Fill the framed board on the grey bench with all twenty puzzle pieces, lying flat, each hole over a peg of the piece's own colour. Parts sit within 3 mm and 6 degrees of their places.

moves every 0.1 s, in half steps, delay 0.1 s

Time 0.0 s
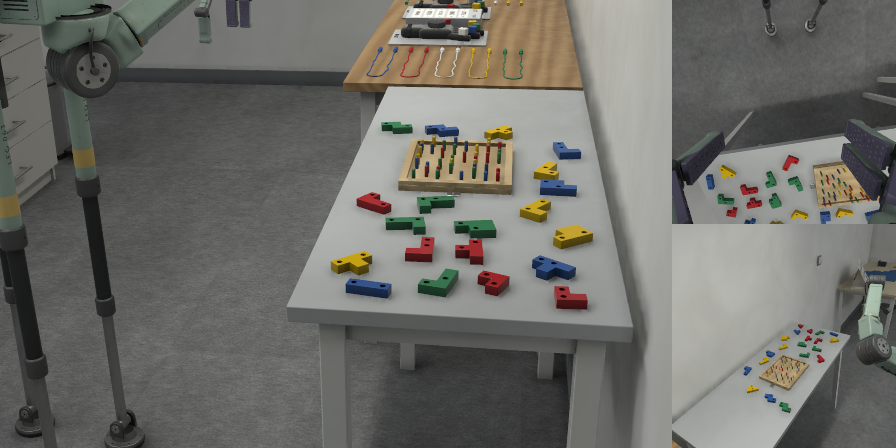C523 R449594679500600500534500594120e443569761

hold
B501499502
B505495506
B510490511
B516484517
B521479523
B525475528
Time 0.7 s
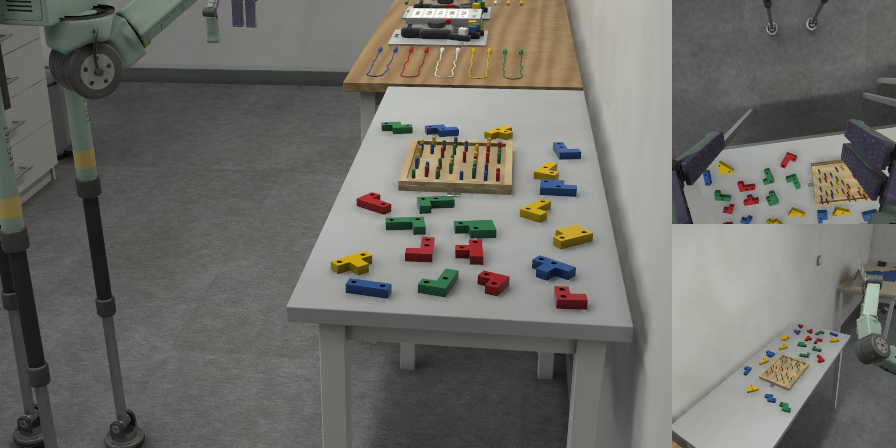C523 R453594678500600500531500595120e444569760

B529471532
B533467537
B536465540
B539462543
B541461545
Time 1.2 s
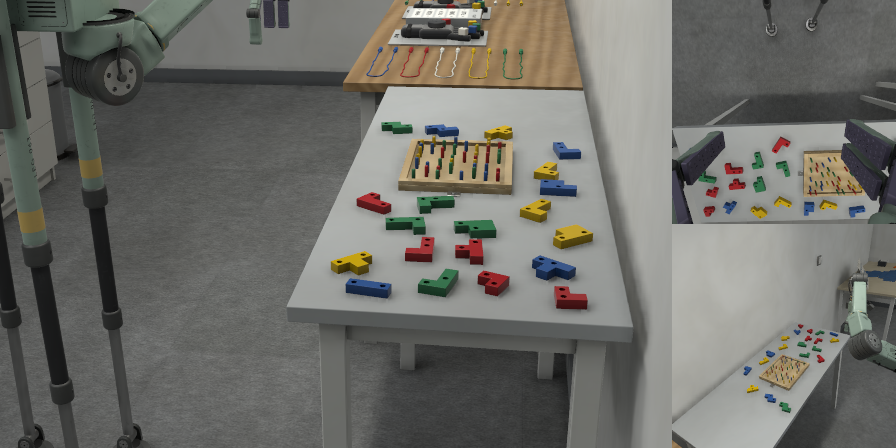C523 R470594674500600500519500598120e451569755

B543459547
B544458549
B544458548
B543458548
B542460547
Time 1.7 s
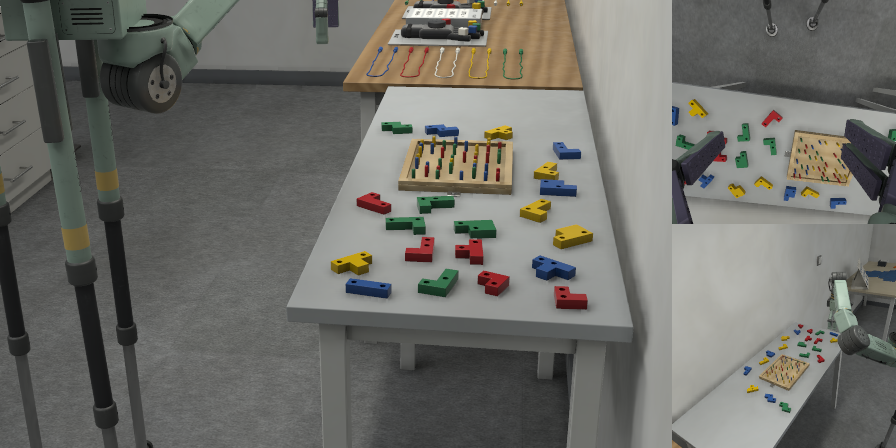C523 R493594673500600500504500600120e462569750

B541461545
B538464542
B535466539
B531470534
B527473530
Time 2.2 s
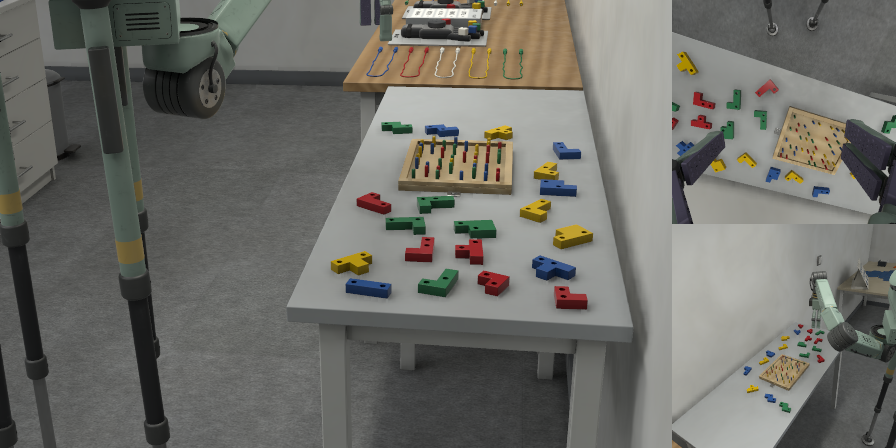C523 R516594676500600500487500599120e473569747

B522477525
B517482520
B513487515
B508492509
hold
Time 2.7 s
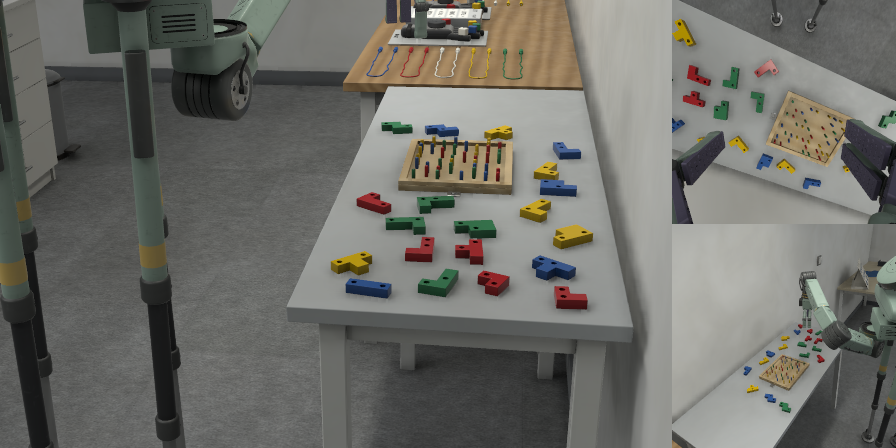C523 R530594680500600500477500597120e479569745

hold
hold
hold
hold
hold
E496500
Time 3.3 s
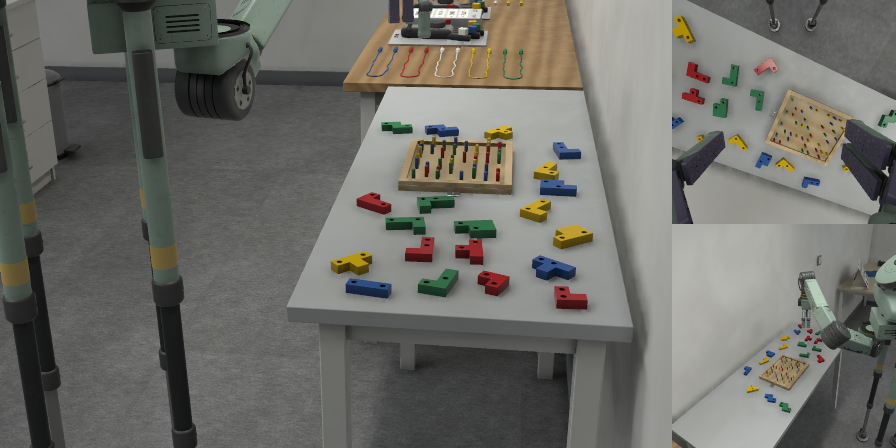C523 R530594680500600500477500597120e480569745

E476502
E445504
E414507
E398508
E404508
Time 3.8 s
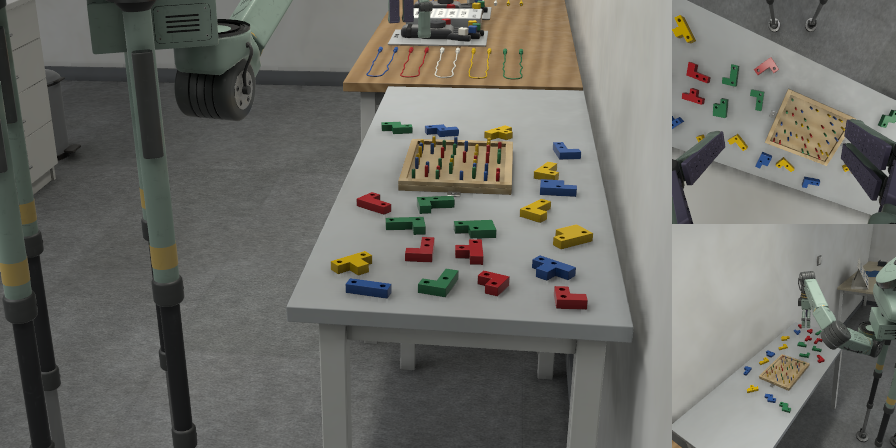C523 R530594680500600500477500597120e480569745

E431505
hold
hold
hold
hold
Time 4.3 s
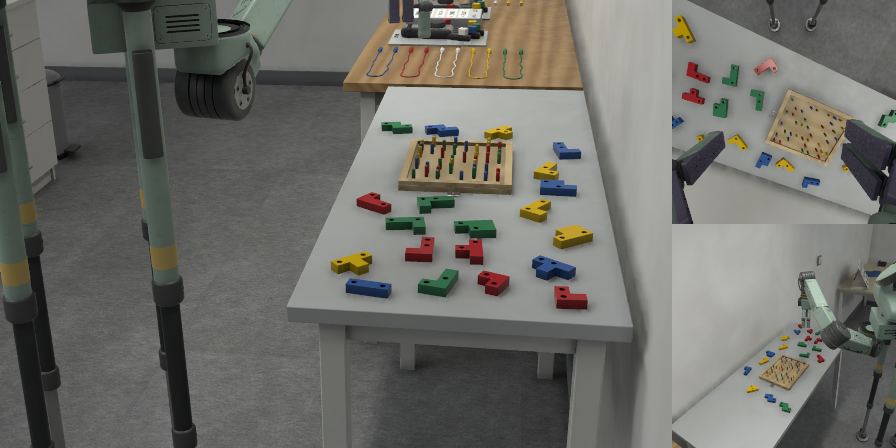C523 R530594680500600500477500597120e480569745

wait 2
R505510491500500500460
R509522480500502500460
R518544462500504500460
R526562449500506500460
R532578436500508500460
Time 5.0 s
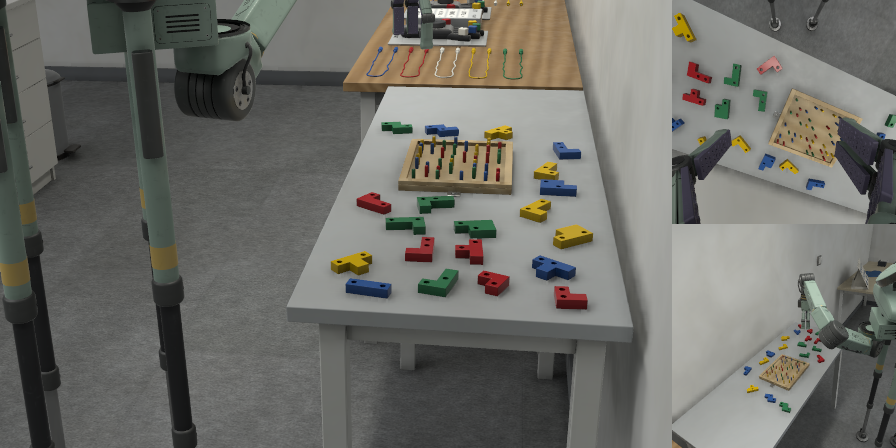C523 R532599676500600500478500598106e483570744

R535586429500510500460
R536590425500510498500e580546468
R536590423500508498500e583554464
R536592423498508500500e574544457
R536590423498508500500
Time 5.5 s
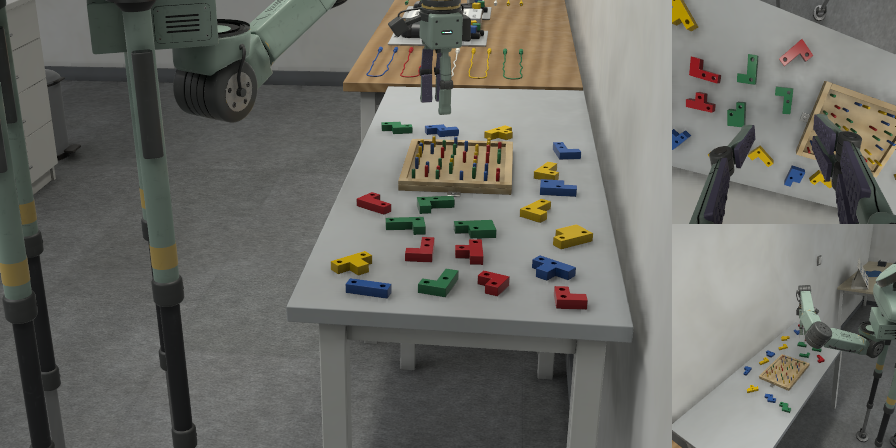C523 R541622657500600501486499599061e502579736

R538590423498510498500
R536588427500510498500
R533582431500508498500
R530572438500506498500
R521552456498504498500
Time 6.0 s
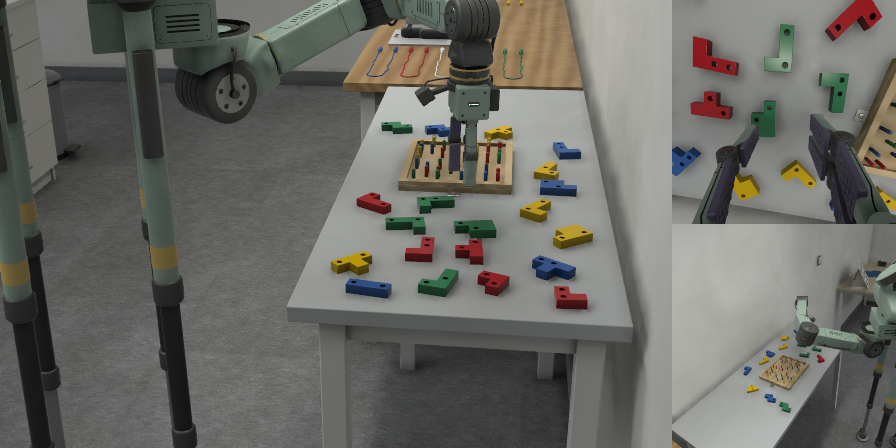C523 R550645637499600501494499600058e518588721

R514532473
R508514488
R504504497500500498500
R502500500
hold
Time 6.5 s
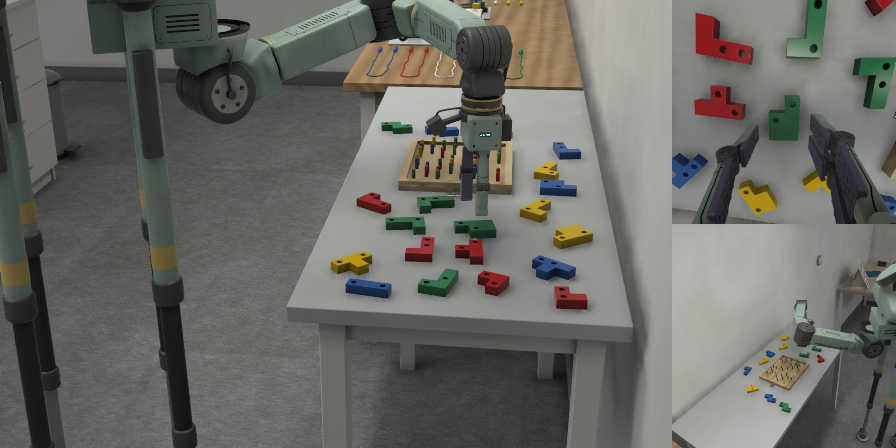C523 R554653631500600500496500600058e522592715

R500502500
R500518500500502500500
R500534500
R500538500
R500534500
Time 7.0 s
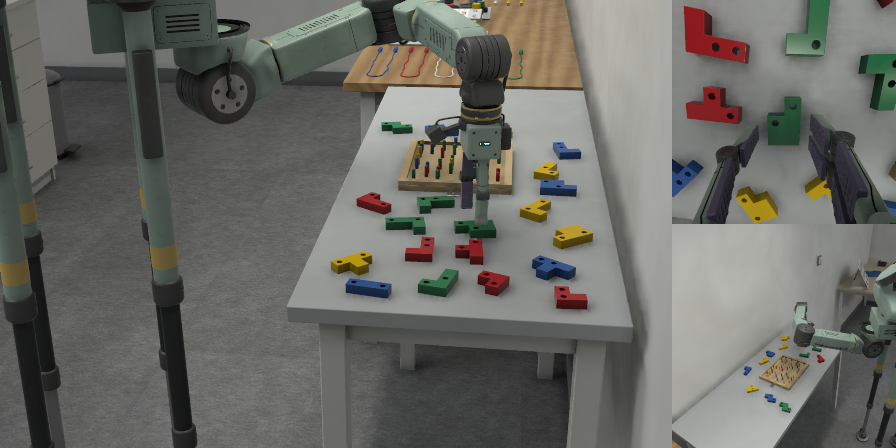C523 R554658631500600500497500600057e523594716

R500522500
R500512500
hold
hold
R500500500498500500479
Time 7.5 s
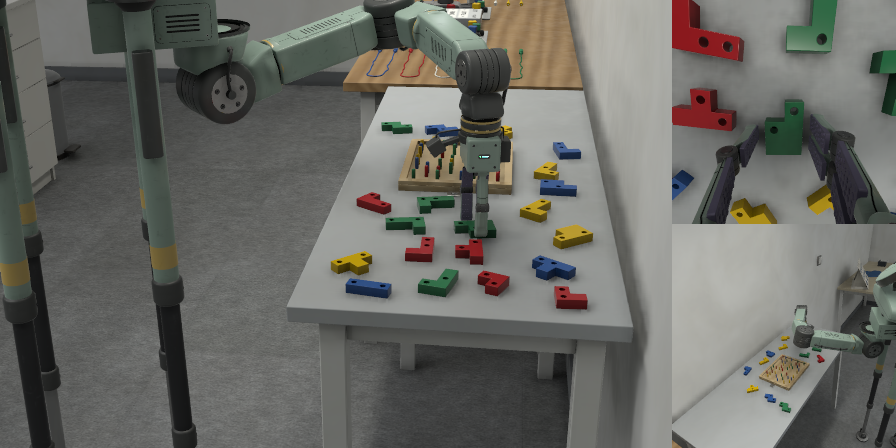C523 R554662631500600500497500600058e524596716

hold
hold
hold
hold
hold
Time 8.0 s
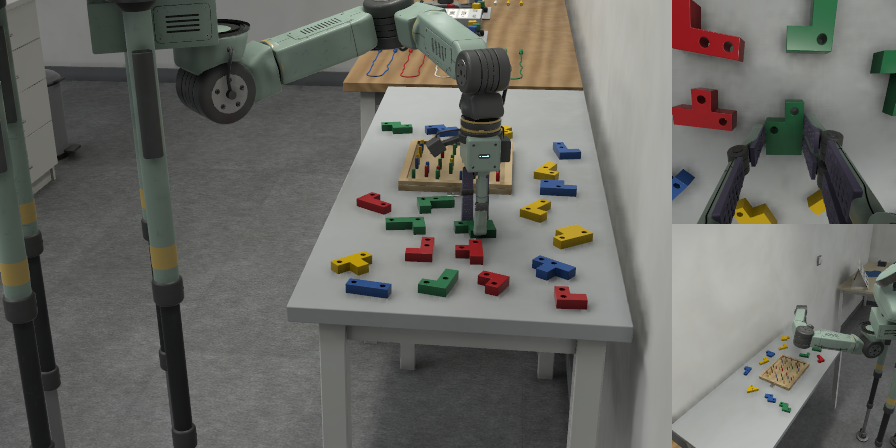C523 R554662631500600499497501600042e523597716

R500496500500500500494
R500480500
R500466500
R500474500
R500490500
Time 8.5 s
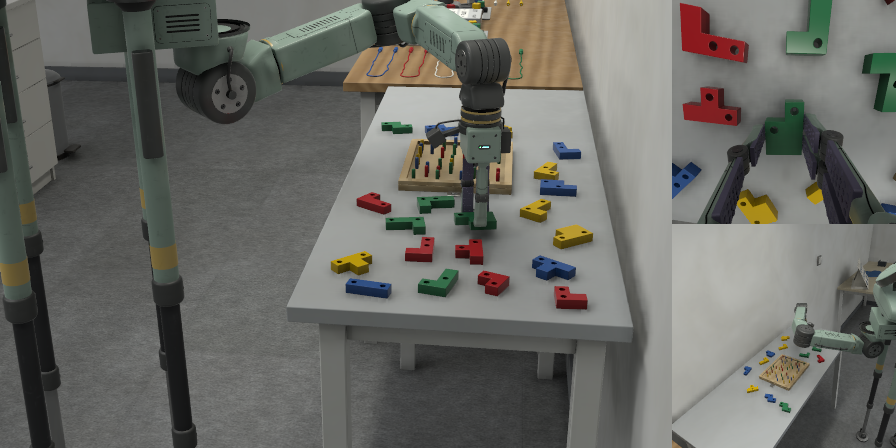C523 R554657631500600499497501600042e523595716

hold
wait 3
R500494512500494500500
R499488529500486500500
R496482558500470500500
R494482582500458500500
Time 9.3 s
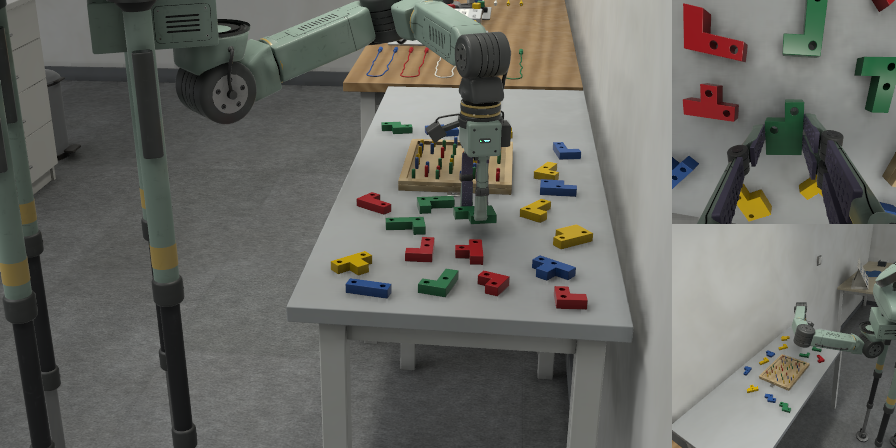C523 R554656633500600499493501600042e521594718

R493480603500448500500
R493476615502442502500
R494480619502438502500
R494484619500438502500
R494492617500440500500
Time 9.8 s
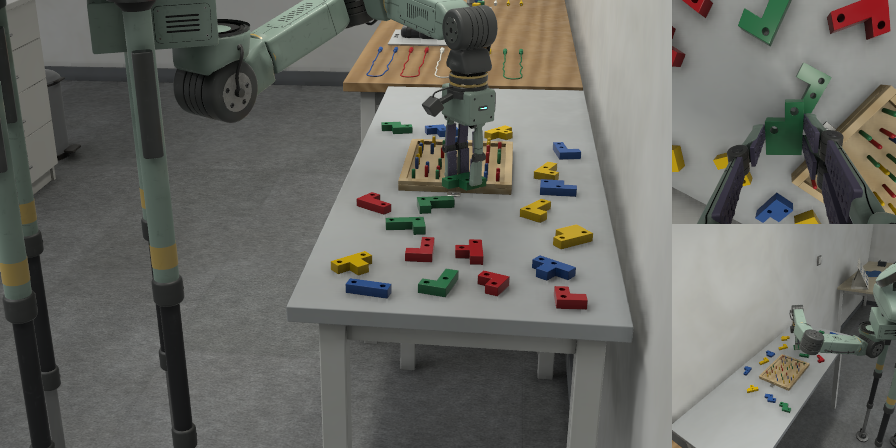C523 R552650660500600500447501585042e505589738

R492498619500440502500
R492502621502438502500
R494502617502440502500
R494506607502446500500
R494510594500452500500e439492525
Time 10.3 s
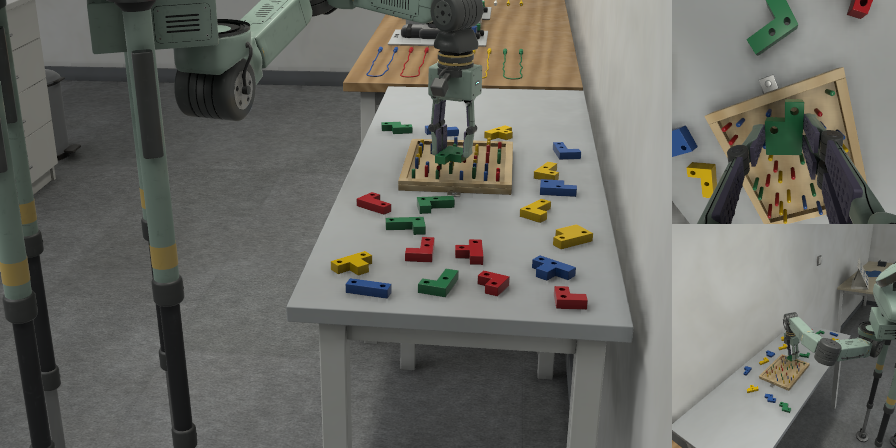C523 R550650691500600500410500544042e483587753

R495510568500464500500e458494515
R499506541502478500500
R501504518
hold
R500500500500500500500
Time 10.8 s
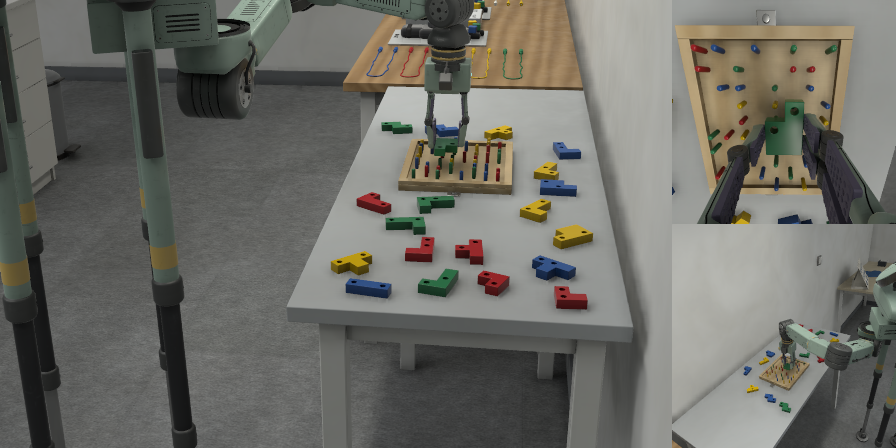C523 R549652707500600500401500517042e473586757

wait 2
R500504498
R500510498500500498500
R500512500
R500510500
R500510500
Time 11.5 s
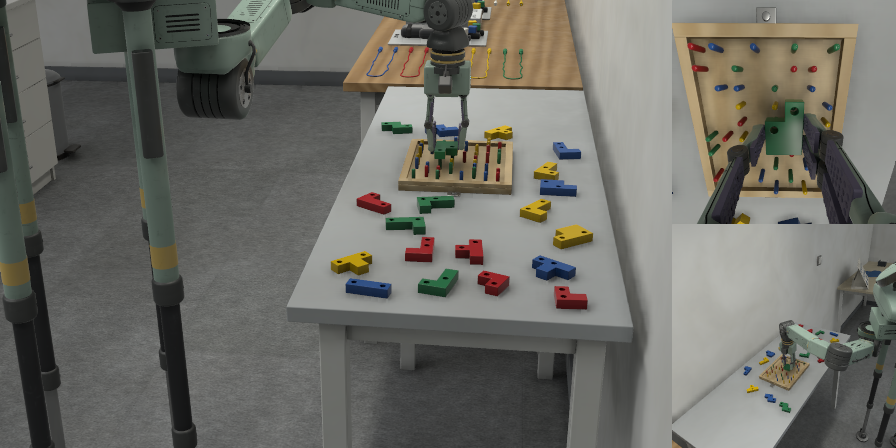C523 R549653707501600500401501517042e473587757

R500510500
R500510500
R500510500
R500512500
R500512500
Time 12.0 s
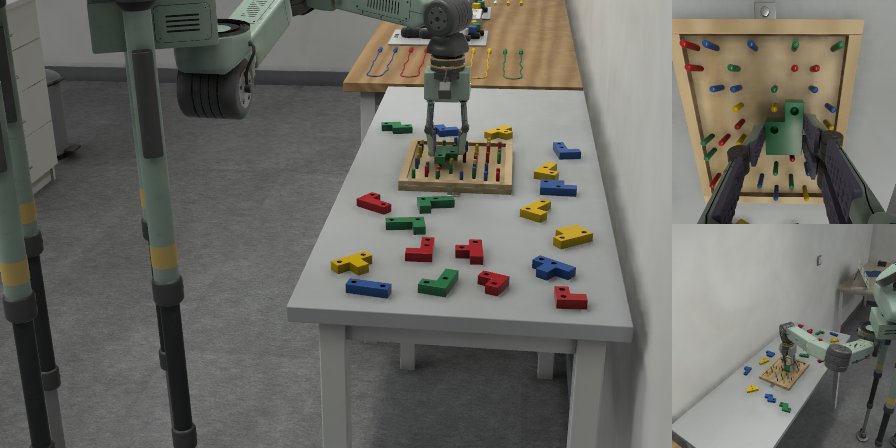C523 R549656707501600500401501517042e474588757

R500510500
R500508500
R500508500
R500506500500500500510
R500502500500500500504
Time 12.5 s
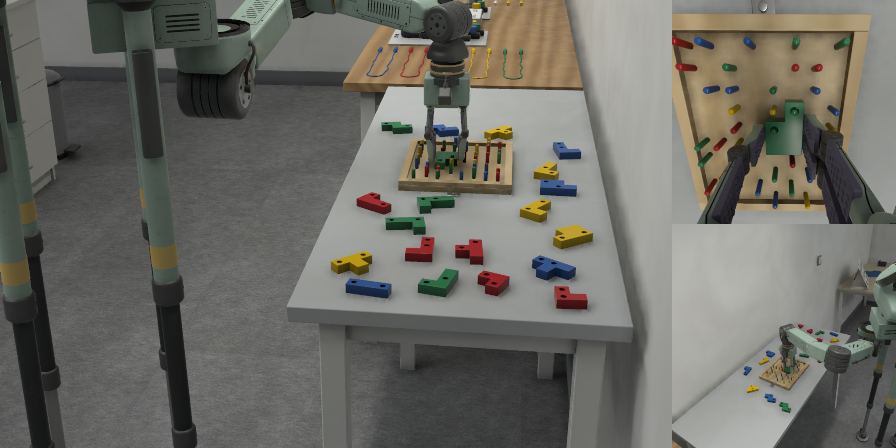C523 R549659707501600500401501517042e474589758

R500500500
hold
hold
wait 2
R500478500
R500460498500502500500
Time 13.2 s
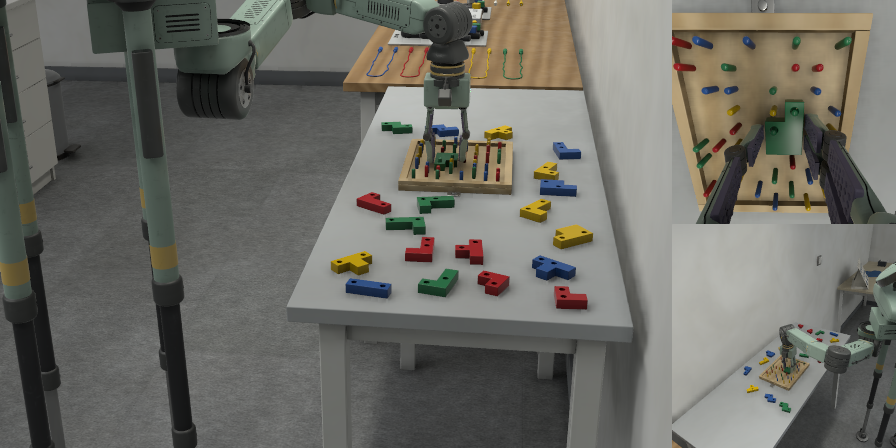C523 R549659707501600500401501517046e474590758

R496462489500506500500
R491478473500514500511
R485486448500530500500
R479488422500544500500
R473492403500554500500
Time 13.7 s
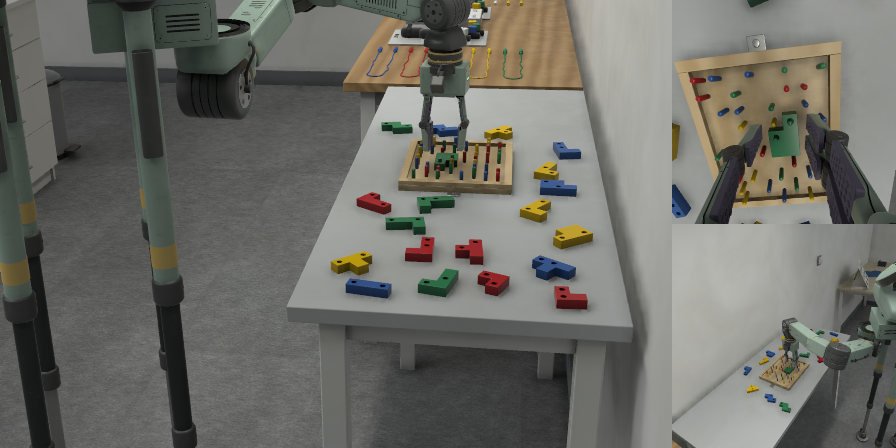C523 R547651700501600500405501532053e475587756

R469496392500560502500
R469500390500560502500
R469500390500560500500
R467500392498560500500
R467500390498562502500
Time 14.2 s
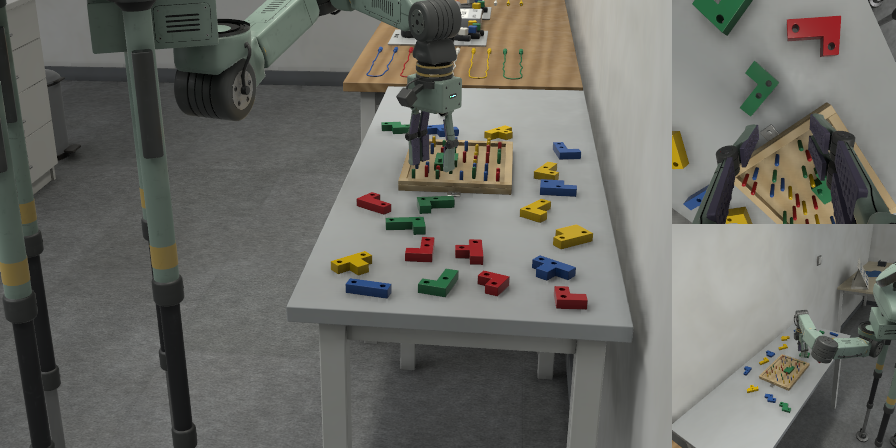C523 R539650671501600500436500577057e489587749

R469502392500562502500
R469504392500560500500
R471508399498556500500
R475512411498548500500
R483512438498534500500
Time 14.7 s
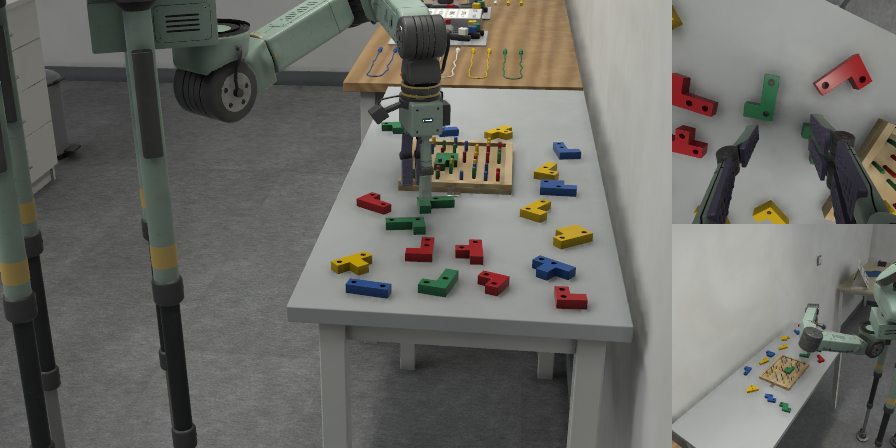C523 R531652643500600500485500599057e509588733

R489508461498522500500
R495504483500510500500
hold
hold
hold
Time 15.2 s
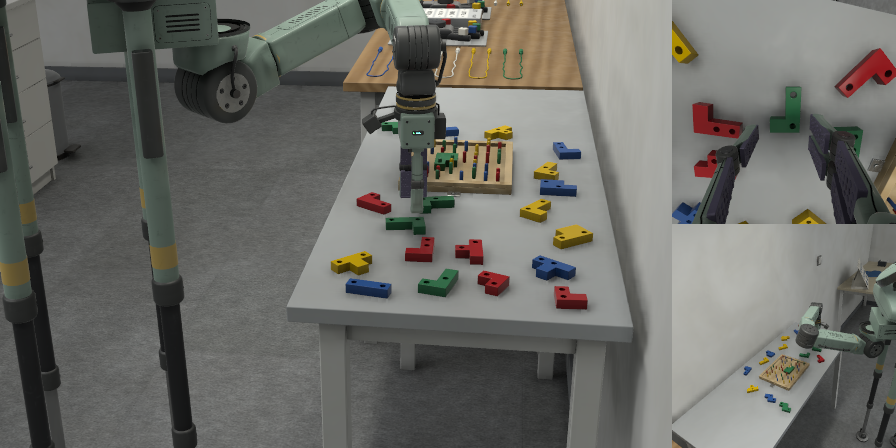C523 R529653635500600501499499600057e516589725

hold
R500518502498500500500
R500536502
R500542502
R500534500
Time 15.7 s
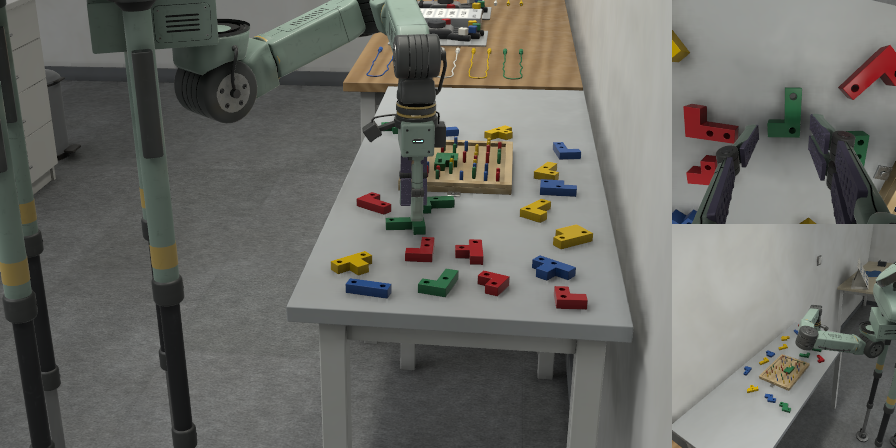C523 R529658636500600500499500600057e516591726

R500522500
R500512500
hold
hold
R498500500500500500479
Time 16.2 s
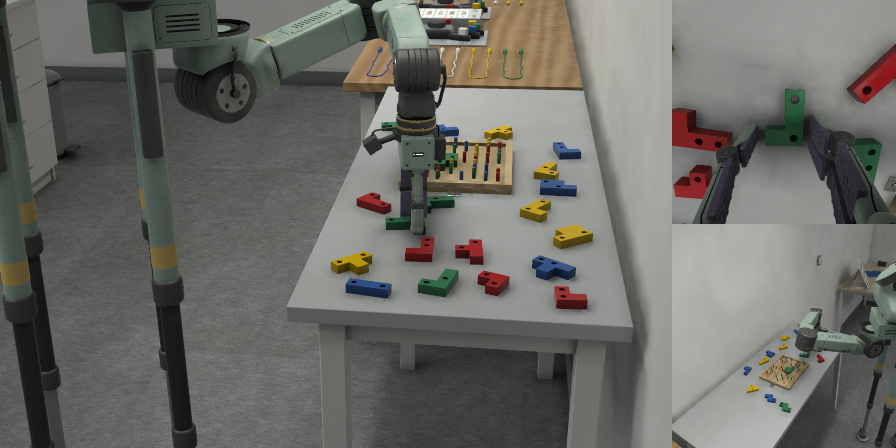C523 R529662636500600500499500600057e517594725

hold
hold
hold
hold
hold
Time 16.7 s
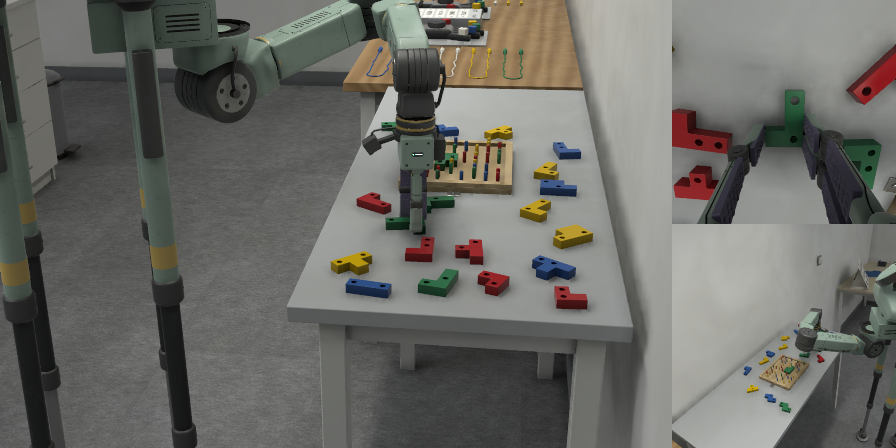C523 R529662636500600500499500600042e517594726

R500496500
R500480500
R500466500
R500472500
hold
